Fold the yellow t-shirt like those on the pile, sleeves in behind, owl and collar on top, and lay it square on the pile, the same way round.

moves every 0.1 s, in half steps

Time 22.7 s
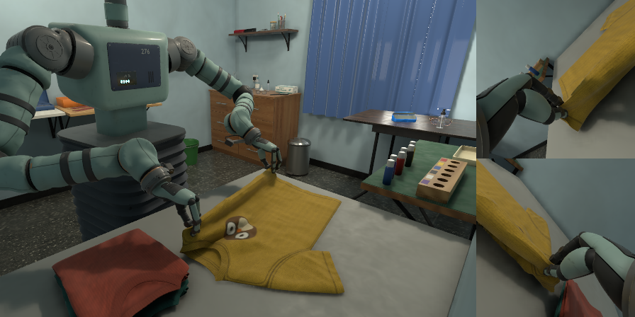C520 R476587371526595483580469449000t513531605i518542606m503542606e373553373 L528587454526595484420531551000t513470605i518459605m503461604e505538546

R479504512495500495500 L480504514497500495500
R478504514495500493500e478504507 L478504514495500493500
R478504514497500493500 L479506512
R479506512497500495500 L481504512497500495500
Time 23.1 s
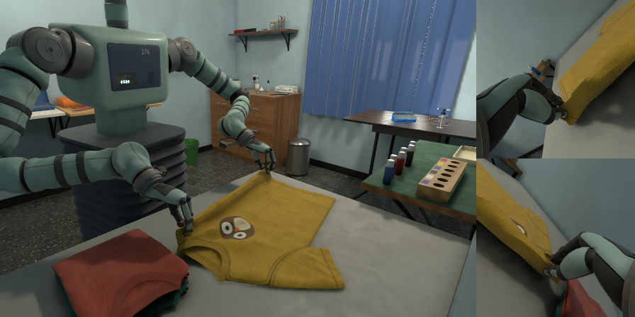C520 R472588374531593481579464450000t513531605i518542605m503542606e368554375 L524588456530594481421535550000t513470605i518459605m503461604e502541549

R481506510497500495500 L481506512497500495500
R481508512497500495500 L481508512497500495500
R481510512497500495500 L483510513497500495500e490506508
R483510513497500495500 L483512513497500495500e492504508
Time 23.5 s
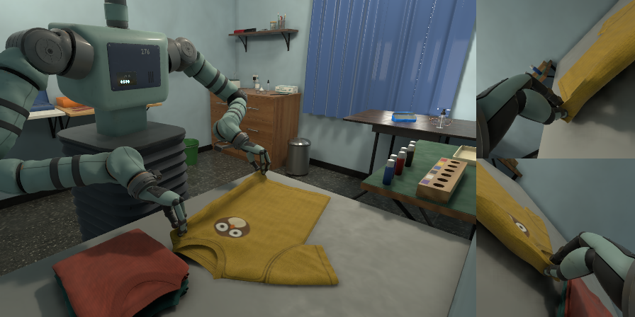C520 R468591376534592479577460451000t513531605i518542605m503542606e363555378 L521590459533592479422539549000t513470605i518459605m503461604e499543552

R483514513 L483514511497500495500
R483514511498500498500 L483514511
R486514507498500498500 L486514509498500498500
R488512506498500498500 L488512508
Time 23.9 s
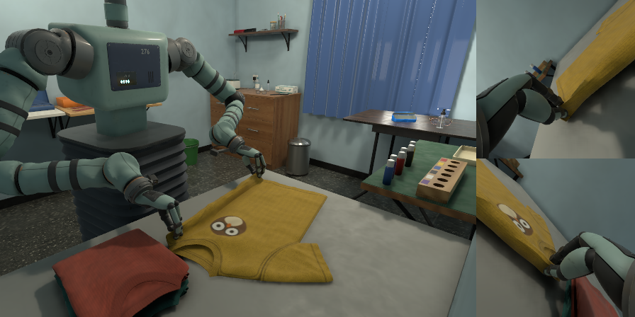C520 R465594378535591478577458451000t513531605i518542605m503542606e360556381 L518594460535591478423542549000t513470605i518459605m503461604e496545553

R491508504 L493508505
R495504503 L495504503
R498500502
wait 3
Rt505538478i497477487m501489493 Lt505464479i496524485m501507495
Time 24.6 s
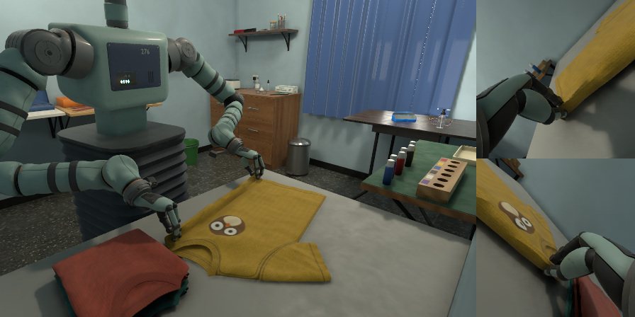C520 R465595379536591478577458451000t513531605i518542605m503542606e359557382 L517595461535591478423542548000t513470605i518459605m503461604e495546554

Rt501516493i499496497m500504498 L500496502500502498500t501484493i499504497m500492501
R498496502t500488499i500520500m500522500 Lt500511500i500480501m500478502
Rt499477499i500527500m500524500 L498496502t500522500i500474501m500474502
R498496502t500472500i500527499m500522500 L498496502t500528500i499475499m501477500
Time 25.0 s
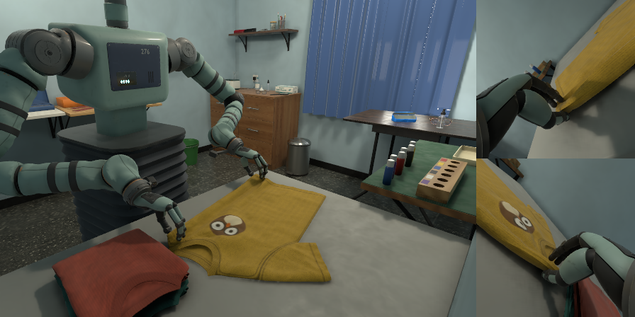C520 R464595379536591478577458451031t513519605i518562606m503563606e359557382 L517595461536591478424542549029t513481605i519440607m503440606e495546554

R498494502t500482500i500516499 L498496502t499518500i499483499m501485500
Rt500493500i500505500 L498494502t499507500i499493499
R498494502t500499500 L498494502i500498500m500497500
R498492502t500501500i500499500 L498492502t500499500
